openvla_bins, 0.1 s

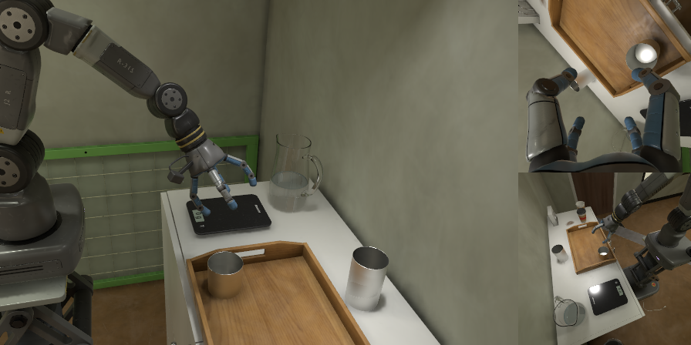R -63 48 964, 50 81 30, -18 -24 95, 99, tips 0 -57 123, 56 0 124, 0 55 124, -55 0 124. Camera 770, 7 -87 -48

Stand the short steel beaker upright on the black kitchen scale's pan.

126 138 132 125 113 127 201 128 128 128 128 128 128 128 128 128 128 128 128
